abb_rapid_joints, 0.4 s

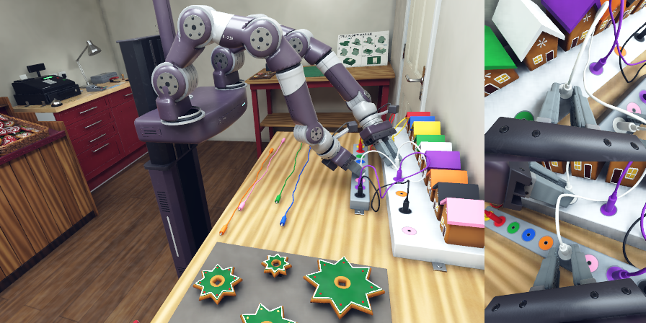R joints -9 37 56 72 142 33 14, 543 -38 901, 58 43 -69, 58 -81 -1, 23. L joints -7 55 44 42 88 25 63, 648 22 909, 50 -49 -71, -70 -71 0, 21. Torso joints 801. Base. Camera 543 -915 1359, -36 83 -43, 93 34 -11
T_ROB_R: MoveAbsJ [-8.9,37.1,55.6,72.0,142.4,33.2,14.0], vmax, fine, tool0;
T_ROB_R: g_MoveTo 22.9;
T_ROB_L: MoveAbsJ [-6.8,54.6,44.4,41.9,88.0,25.4,63.4], vmax, fine, tool0;
T_ROB_L: g_MoveTo 21.3;
Set_torso [800.7];
Set_base [0.0,0.0,0.0];

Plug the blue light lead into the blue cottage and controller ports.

T_ROB_R: MoveAbsJ [-9.1,35.7,55.9,73.0,143.2,32.9,13.9], vmax, fine, tool0;
T_ROB_R: g_MoveTo 22.3;
T_ROB_L: MoveAbsJ [-6.8,53.5,44.8,42.6,88.0,25.4,63.4], vmax, fine, tool0;
T_ROB_L: g_MoveTo 26.6;
